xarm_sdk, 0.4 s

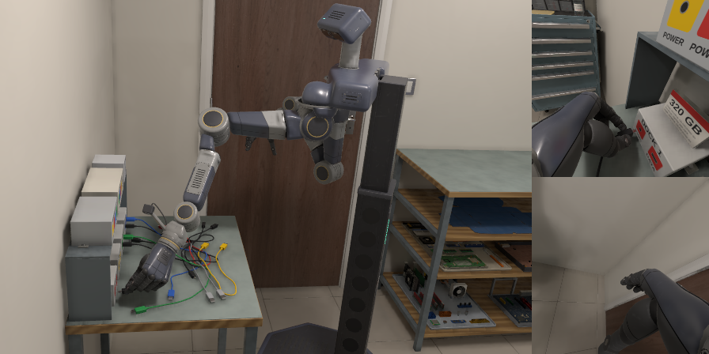R 390 -279 134, 0 0 -100, 100 0 0, 96, tips 15 -12 123, 21 106 124, 4 106 125, -13 107 122, -28 104 102. L 417 709 42, 58 29 -76, 44 -90 0, 1, tips 15 -34 125, 16 -56 126, 7 -45 63, -10 -43 56, -22 -42 51. Base. Camera -224 1760 834, 26 -90 -36, -95 -30 8
right.set_servo_cartesian([390.0, -278.6, 133.7, 179.9, -0.1, 90.0])
right.set_gripper_position(850)
right.move_thumb(14.9, -12.0, 123.1)
right.move_index(21.1, 105.7, 124.2)
right.move_middle(4.0, 106.3, 125.3)
right.move_ring(-12.5, 106.7, 121.6)
right.move_little(-28.2, 104.4, 102.2)
left.set_servo_cartesian([417.5, 708.7, 41.5, 179.8, -40.3, 26.4])
left.set_gripper_position(13)
left.move_thumb(15.5, -33.9, 125.1)
left.move_index(15.9, -56.2, 126.2)
left.move_middle(6.5, -44.7, 63.0)
left.move_ring(-10.0, -43.0, 55.8)
left.move_little(-21.9, -42.0, 51.1)
base.move(0.0, 0.0, 0.0)

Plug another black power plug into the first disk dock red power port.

right.set_servo_cartesian([389.9, -278.3, 133.7, 180.0, -0.1, 90.0])
left.set_servo_cartesian([425.6, 712.3, 41.1, 179.5, -40.2, 24.8])
left.set_gripper_position(0)
left.move_thumb(16.5, -46.0, 121.1)
left.move_index(17.9, -45.1, 122.3)
left.move_middle(6.5, -44.7, 62.9)
left.move_ring(-10.2, -43.3, 55.7)
left.move_little(-21.2, -41.2, 51.7)
base.move(0.1, 0.0, 0.0)
